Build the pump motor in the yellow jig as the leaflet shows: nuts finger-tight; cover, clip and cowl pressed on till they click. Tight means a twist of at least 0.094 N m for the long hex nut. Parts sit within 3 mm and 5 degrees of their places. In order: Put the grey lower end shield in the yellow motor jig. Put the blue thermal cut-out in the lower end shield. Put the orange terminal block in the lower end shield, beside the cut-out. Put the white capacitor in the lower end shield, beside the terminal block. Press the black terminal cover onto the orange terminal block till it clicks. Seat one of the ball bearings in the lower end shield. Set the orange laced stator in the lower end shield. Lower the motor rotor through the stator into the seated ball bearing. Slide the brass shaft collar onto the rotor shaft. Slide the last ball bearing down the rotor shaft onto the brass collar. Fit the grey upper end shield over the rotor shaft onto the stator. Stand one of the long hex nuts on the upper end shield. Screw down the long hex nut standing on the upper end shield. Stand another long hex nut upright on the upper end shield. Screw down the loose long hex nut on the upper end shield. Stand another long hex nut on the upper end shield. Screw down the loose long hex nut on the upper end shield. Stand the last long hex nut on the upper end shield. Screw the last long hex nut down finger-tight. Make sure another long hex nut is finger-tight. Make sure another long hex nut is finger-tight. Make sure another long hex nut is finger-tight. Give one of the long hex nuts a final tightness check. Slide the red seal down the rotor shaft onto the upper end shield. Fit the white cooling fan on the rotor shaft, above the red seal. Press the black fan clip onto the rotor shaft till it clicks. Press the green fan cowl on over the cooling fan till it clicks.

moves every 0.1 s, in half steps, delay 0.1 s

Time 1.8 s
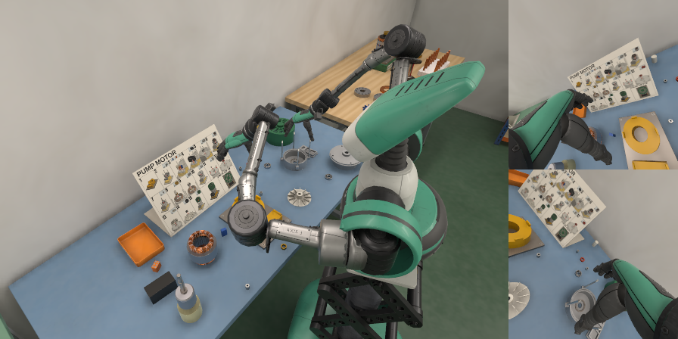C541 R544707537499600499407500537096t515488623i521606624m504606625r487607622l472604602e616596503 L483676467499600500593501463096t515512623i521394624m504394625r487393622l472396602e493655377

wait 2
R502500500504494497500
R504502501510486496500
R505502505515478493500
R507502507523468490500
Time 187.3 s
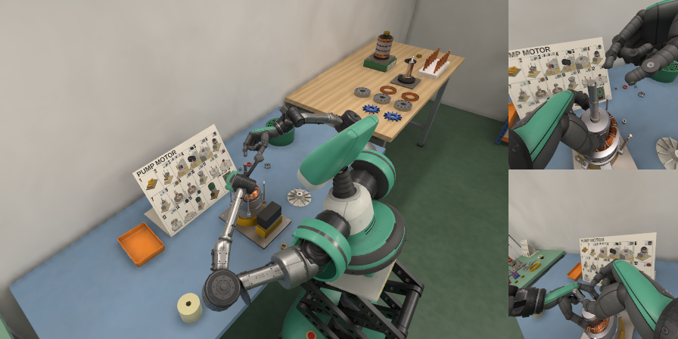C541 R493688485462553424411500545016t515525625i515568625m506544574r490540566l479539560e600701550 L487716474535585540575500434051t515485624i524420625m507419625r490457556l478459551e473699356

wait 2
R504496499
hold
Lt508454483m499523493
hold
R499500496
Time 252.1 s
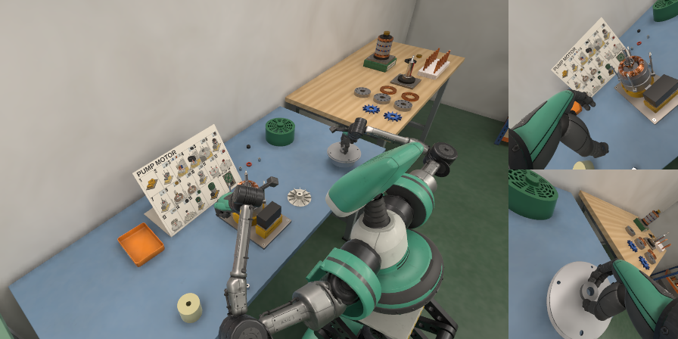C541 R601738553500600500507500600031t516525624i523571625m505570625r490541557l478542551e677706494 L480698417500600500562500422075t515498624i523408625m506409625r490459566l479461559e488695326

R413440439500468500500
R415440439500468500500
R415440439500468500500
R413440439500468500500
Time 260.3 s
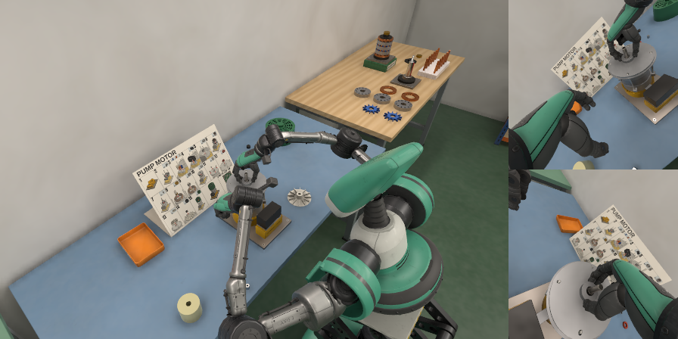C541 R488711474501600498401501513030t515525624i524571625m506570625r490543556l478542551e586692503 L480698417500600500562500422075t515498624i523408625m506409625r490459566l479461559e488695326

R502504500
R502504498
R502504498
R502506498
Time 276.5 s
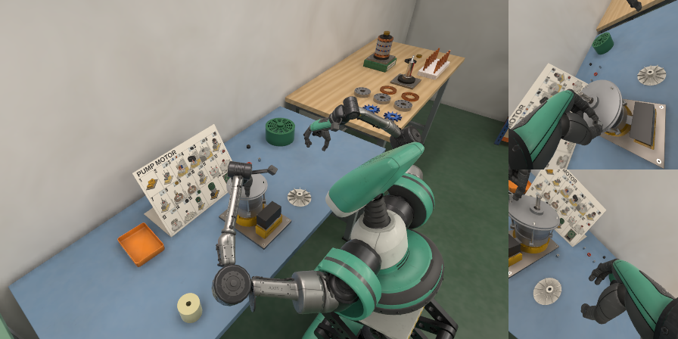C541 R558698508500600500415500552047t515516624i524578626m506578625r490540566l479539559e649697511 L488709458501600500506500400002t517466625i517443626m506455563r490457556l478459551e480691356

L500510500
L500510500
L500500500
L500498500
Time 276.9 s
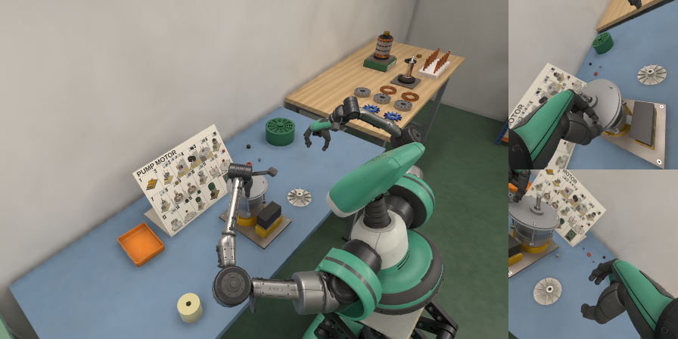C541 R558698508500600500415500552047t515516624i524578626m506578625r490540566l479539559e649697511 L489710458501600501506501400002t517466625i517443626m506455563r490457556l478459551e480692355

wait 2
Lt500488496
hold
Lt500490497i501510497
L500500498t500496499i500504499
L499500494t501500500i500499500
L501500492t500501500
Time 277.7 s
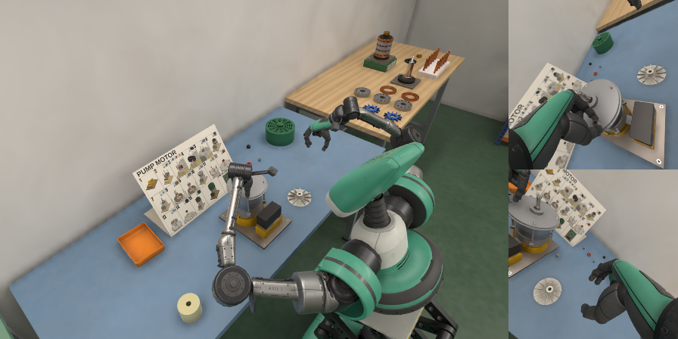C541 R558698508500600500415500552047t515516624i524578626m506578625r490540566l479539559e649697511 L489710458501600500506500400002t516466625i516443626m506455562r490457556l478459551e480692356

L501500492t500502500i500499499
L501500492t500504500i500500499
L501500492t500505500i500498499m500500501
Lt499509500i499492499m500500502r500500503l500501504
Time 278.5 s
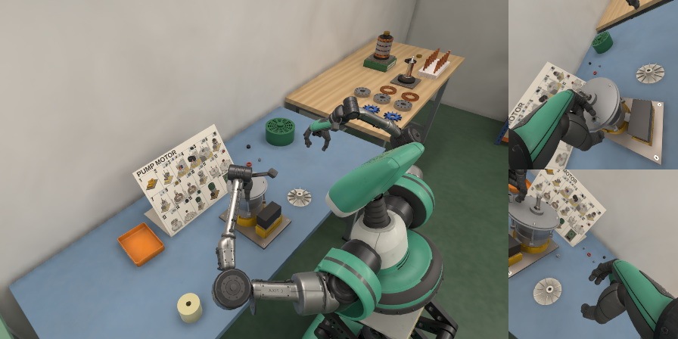C541 R558698508500600500415500552047t515516624i524578626m506578625r490540566l479539559e649697511 L489710456501600500506500400021t516477625i515427625m506456568r490459560l478460555e480692354

Lm500500504r500499503l500500502
Lr500500502
Lm500500502r500500502
Li500501500r500500501l501500501
L501498496r500500501
L500498490
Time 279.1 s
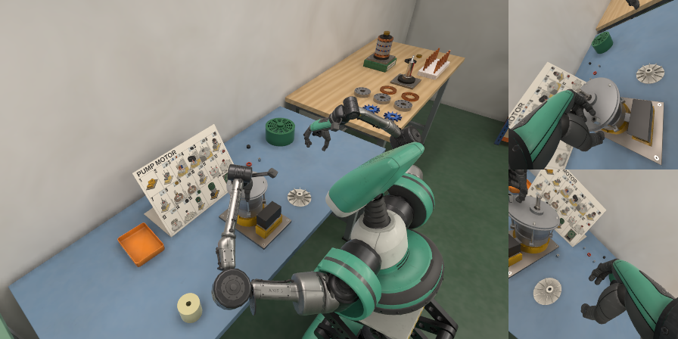C541 R558698508500600500415500552047t515516624i524578626m506578625r490540566l479539559e649697511 L489710456501600500506500400021t515478625i515428625m506456574r490459566l478461559e480692354

L500498488
L502500488
L507500491
L511500494
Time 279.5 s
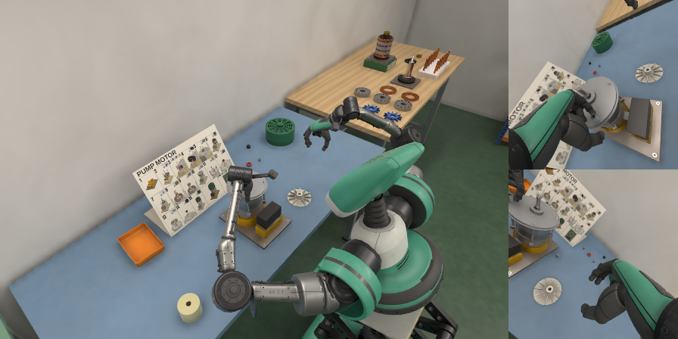C541 R558698508500600500415500552047t515516624i524578626m506578625r490540566l479539559e649697511 L489710454501600500506500400022t515478625i515427626m506456574r490459566l479461560e480693352

L513500494i500504500
L511498490i500505500
L508498487i500506500
L504500485i501508499
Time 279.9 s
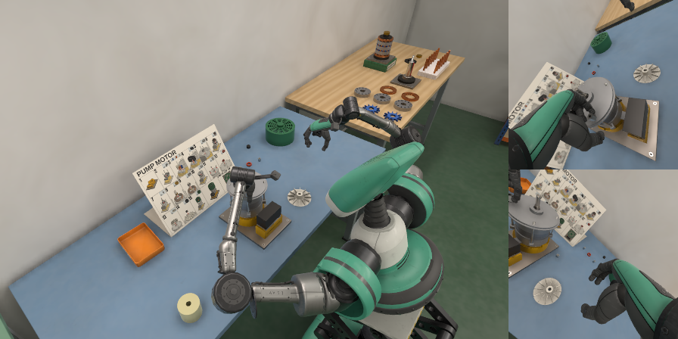C541 R558698508500600500415500552047t515516624i524578626m506578625r490540566l479539559e649697511 L491710453501600500506500400023t515478625i515424626m506456574r490459566l479461560e480693351

L500500486
L495500485i501510498
L493500485i500509498
L490500487i499507499
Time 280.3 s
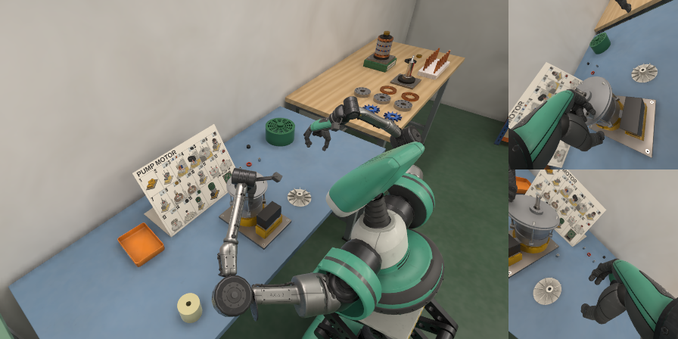C541 R558698508500600500415500552047t515516624i524578626m506578625r490540566l479539559e649697511 L492710451501600500505500400021t515478625i516428626m506456574r490459566l479461560e481693349

L487500492i499503499
L485500494i499499500
L488500498500500500500i499497501
L490500502i499495501
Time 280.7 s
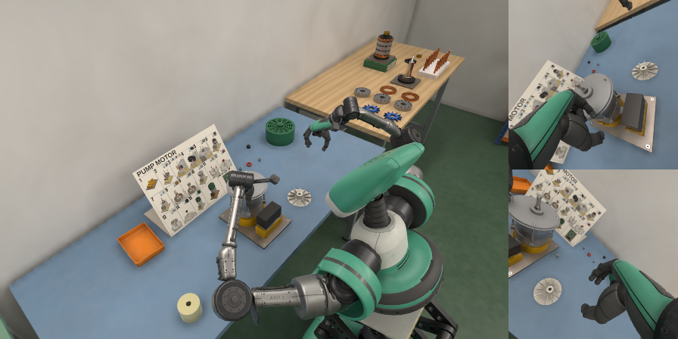C541 R558698508500600500415500552047t515516624i524578626m506578625r490540566l479539559e649697511 L489710449501600500506500400017t515478625i516436624m506456574r490459566l479461560e481694347

L488500504i499494501
L489502508i499493501
L494502511i499492501
L498500512i499493501
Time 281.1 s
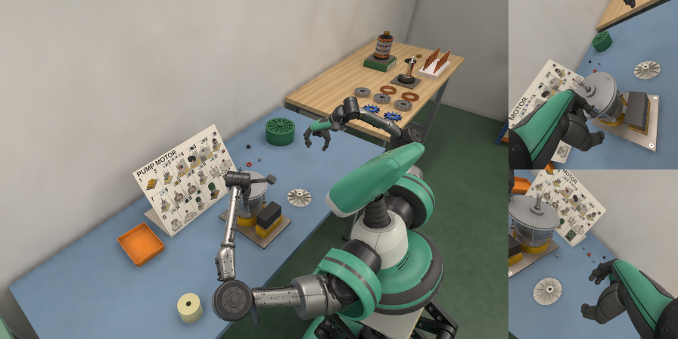C541 R558698508500600500415500552047t515516624i524578626m506578625r490540566l479539559e649697511 L487710449501600501506500400018t515478625i515433625m506456575r490459566l479461560e481694348

L500500514i499492501
L505502515i499492501
L506502513
L510500511i501497500
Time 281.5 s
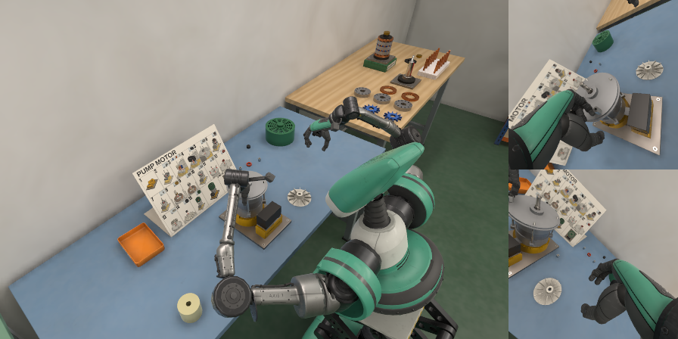C541 R558698508500600500415500552047t515516624i524578626m506578625r490540566l479539559e649697511 L486710452501600500506500400022t515478625i514427626m506456575r490459566l479461560e480694350

L509498507i501501500
L511498504i501504500
L511500502i501505500
L512500500i501506500
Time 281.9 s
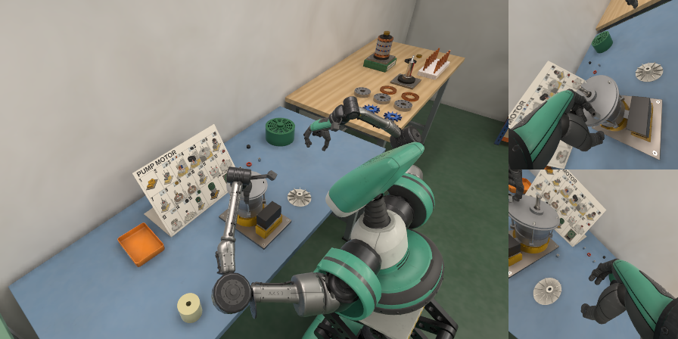C541 R558698508500600500415500552047t515516624i524578626m506578625r490540566l479539559e649697511 L488710454501600500506500400023t515478625i515424626m506456575r490459566l479461560e480693352

L514500496
L511498492i500506499
L508498489e502494489
L506498487i500507499
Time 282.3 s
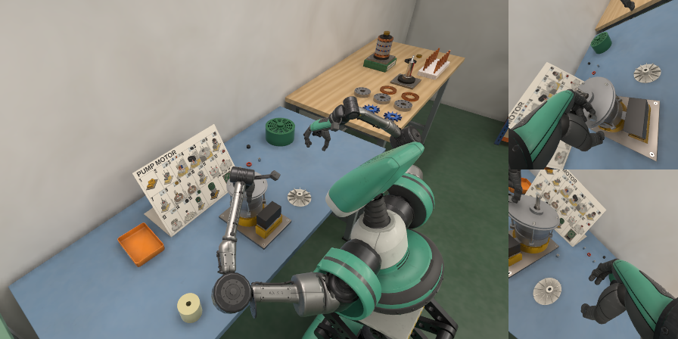C541 R558698508500600500415500552047t515516624i524578626m506578625r490540566l479539559e649697511 L490710454501600500506500400022t515478625i515425626m506456575r490459566l479461560e480693352

L504498485i501508498
L499498484i501509498
L495498485i500509498
L492500485i499507499
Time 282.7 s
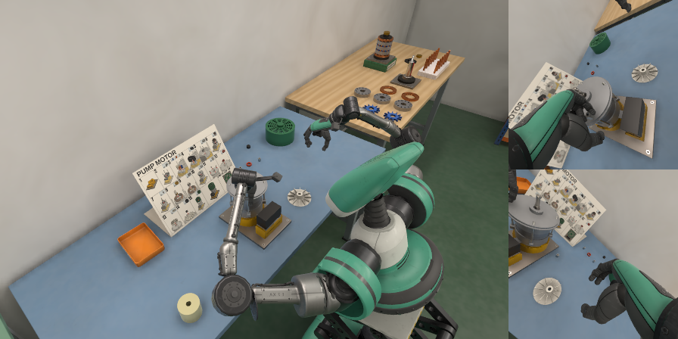C541 R558698508500600500415500552047t515516624i524578626m506578625r490540566l479539559e649697511 L492710452501600500505500400021t515478625i516429625m506456575r490459566l479461560e481693349

L488500490i499503500
L487500492i499500500
L487500496i499497501
L488500500i499495501
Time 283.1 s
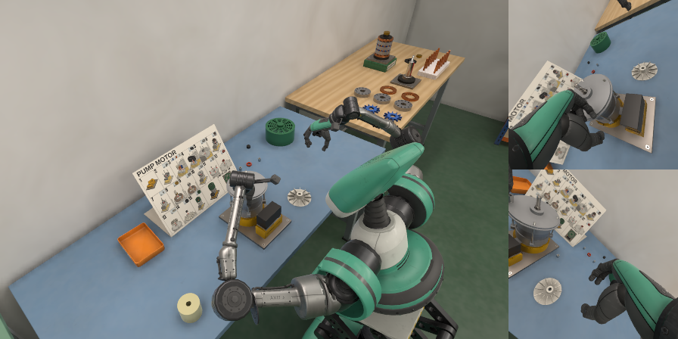C541 R558698508500600500415500552047t515516624i524578626m506578625r490540566l479539559e648697511 L490710449501600500506500400017t515478625i516436624m506456575r490459566l479461560e481693347

L488500502i499494501
L489500506i499493501
L489502510i499492501
L492502511i499491501
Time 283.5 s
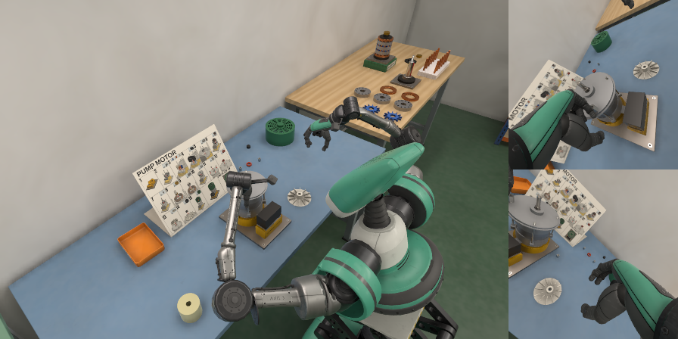C541 R558698508500600500415500552047t515516624i524578626m506578625r490540566l479539559e649697511 L488710449501600500506500400018t515478625i515435624m506456575r490459566l479461560e481694347

L496502513i499491501
L502502514i499490501
L507500515
L508498513
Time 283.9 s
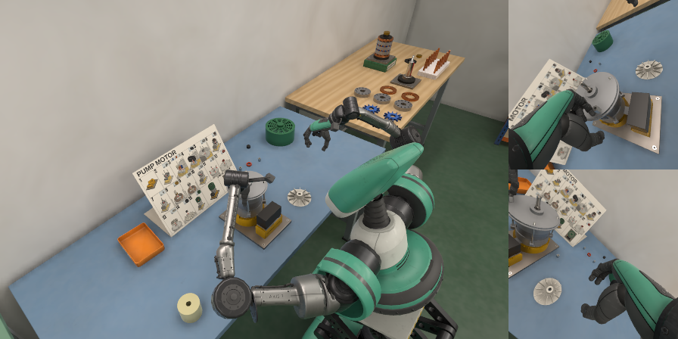C541 R558698508500600500415500552047t515516624i524578626m506578625r490540566l479539559e648697511 L486710451501600500506500400021t515478625i514427625m506456575r490459566l479461560e480694349

L508498511
L509500507i501504500
L511500504i501505500
L511500502
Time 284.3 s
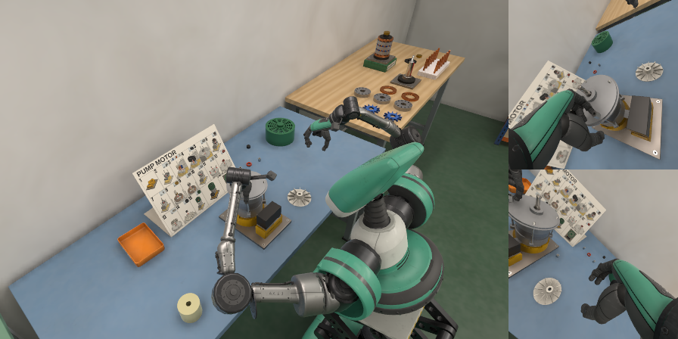C541 R558698508500600500415500552047t515516624i524578626m506578625r490540566l479539559e649697511 L488710454501600500506500400023t515478625i514424626m506456575r490459566l479461560e480693351

L512498498i501505500
L513498494i501505500
L511498492i500506499
L509500491
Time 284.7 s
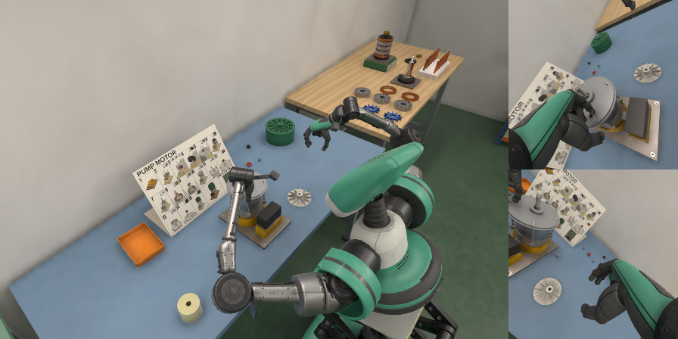C541 R558698508500600500415500552047t515516624i524578626m506578625r490540566l479539559e649697512 L490710454501600500506500400023t515478625i515425626m506456575r490459566l479461560e480693352

L506500487i500508499
L502500486i501508499
L497498484i501508499
L493500485i500508499
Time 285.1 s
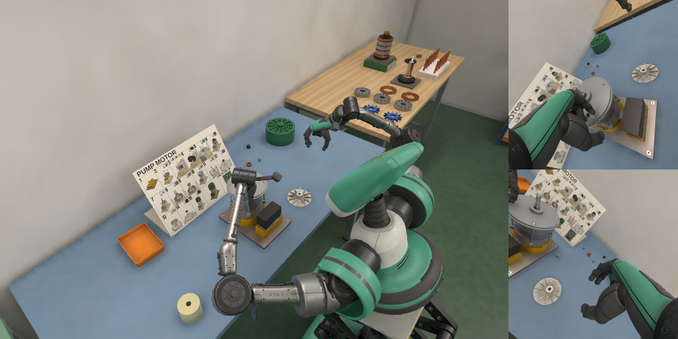C541 R558698508500600500415500552047t515516624i524578626m506578625r490540566l479539559e649697511 L492711452501600501505500400022t515478625i515426626m506456575r490459566l479461560e480693350

L492500485i500506499
L488500490i499503499
L487500492i499500499
L485500496i498497500
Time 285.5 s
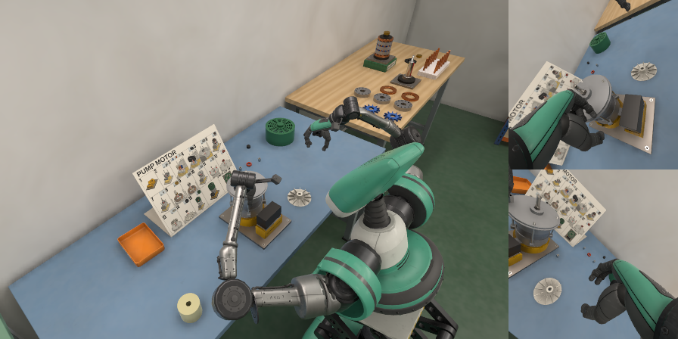C541 R558698508500600500415500552047t515516624i524578626m506578625r490540566l479539559e649697511 L491710450500600500505500400017t515478625i516436624m506456575r490459566l479461560e481694348

L488500500i499495501
L488500502i499494501e502494498
L489502506i499493501
L491502509i499491501
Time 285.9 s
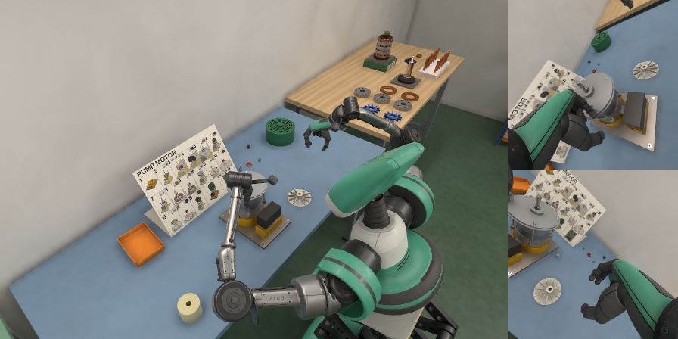C541 R558698508500600500415500552047t515516624i524578626m506578625r490540566l479539559e649697511 L488710449501600500506500400017t515478625i516436624m506456575r490459566l479461560e481694347

L496504513i499492501
L498502514i499492502
L502502514i499491502
L506500513
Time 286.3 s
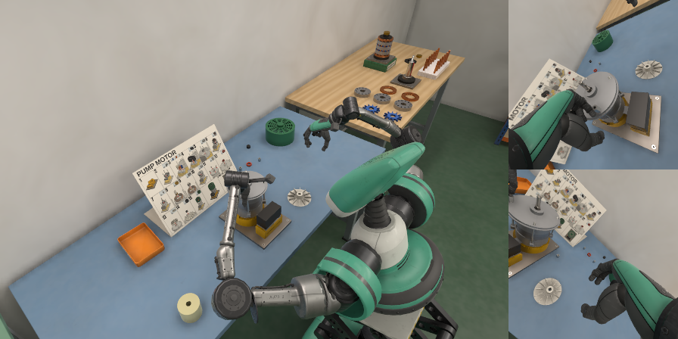C541 R558698508500600500415500552047t515516624i524578626m506578625r490540566l479539559e649697511 L486711451501600500506500400020t515478625i514430625m506456575r490459566l479461560e481693349

L508498513
L508498509i501500500
L509498507i501504499
L511500504i501505499
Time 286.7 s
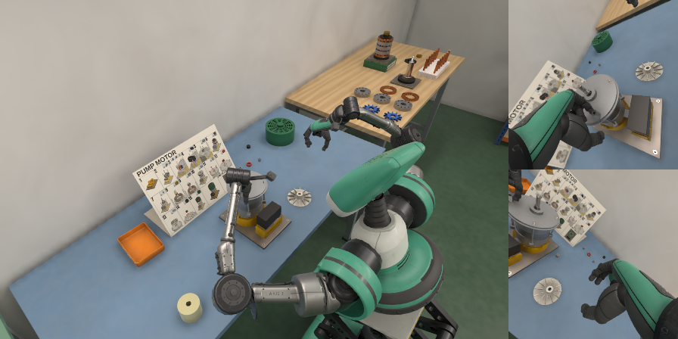C541 R558698508500600500415500552047t515516624i524578626m506578625r490540566l479539559e649697511 L487711454501600500506500400023t515478625i514424626m506456575r490459566l479461560e480693351

L512500502
L514500496i501505499
L513498494
L509498492i500506499
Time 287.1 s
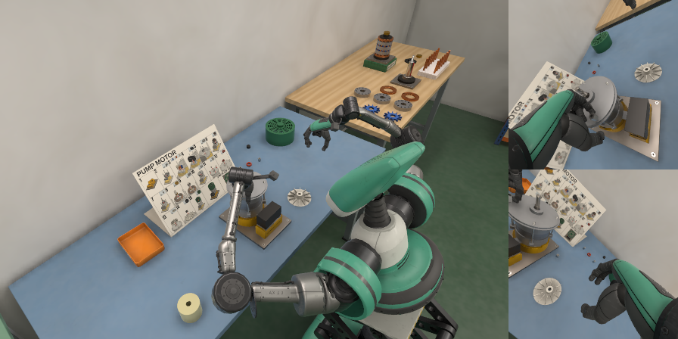C541 R558698508500600500415500552047t515516624i524578626m506578625r490540566l479539559e649697511 L490711454501600500506500400022t515478625i515426626m506456575r490459566l479461560e480693351

L506498489
L506498485i500507499
L501500484i501508499
L497500484i501509499
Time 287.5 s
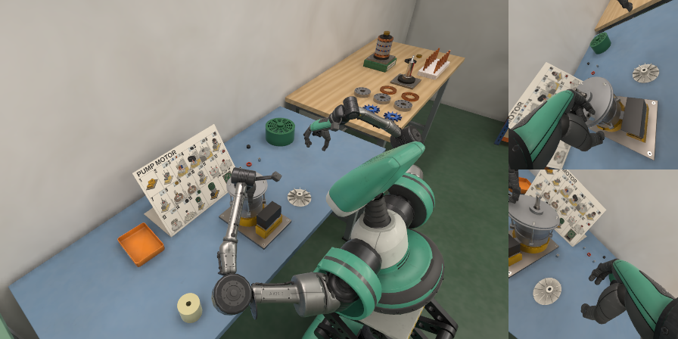C541 R558698508500600500415500552047t515516624i524578626m506578625r490540566l479539559e649697511 L492711453501600500506500400022t515478625i515425626m506456575r490459566l479461560e480693350

L493500485
L490500487
L486500490i499502500
L487500492i499499500
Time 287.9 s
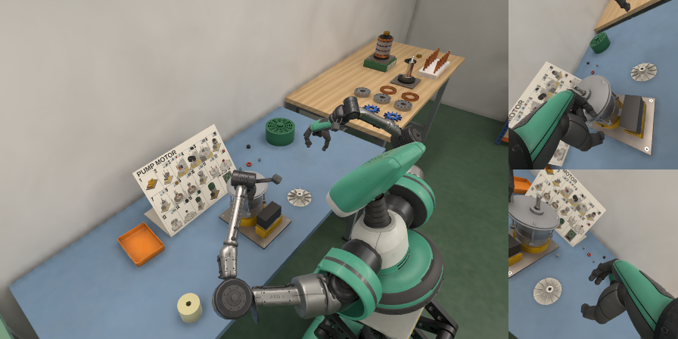C541 R558698508500600500415500552047t515516624i524578626m506578625r490540566l479539559e649697511 L491711450501600501505500400018t515478625i516434625m506456575r490459566l479461560e481694348

L485500496i498497501
L486502500i498495501
L488502504i499494501
L491500508i499493501
